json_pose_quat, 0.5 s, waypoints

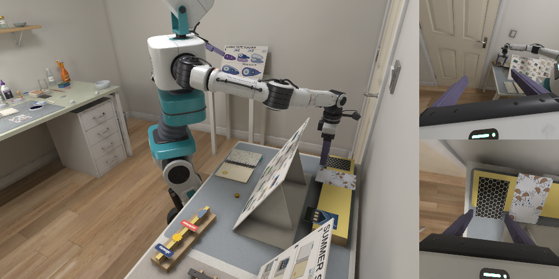R 579 -354 65, 0 0 -100, -69 -73 0, 93. L 314 314 416, 55 -76 -36, -66 -65 37, 128. Base. Camera -113 -1149 704, 20 85 -49, 96 -26 -6
{"right": {"position": [0.579, -0.354, 0.065], "rotation": [0.000, 0.930, -0.368, 0.000], "gripper": 0.093}, "left": {"position": [0.314, 0.314, 0.416], "rotation": [0.356, 0.794, -0.219, 0.442], "gripper": 0.128}, "base": [0.000, 0.000, 0.000]}

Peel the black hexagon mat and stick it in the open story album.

{"right": {"position": [0.578, -0.354, 0.049], "rotation": [0.000, 0.930, -0.368, 0.001]}}
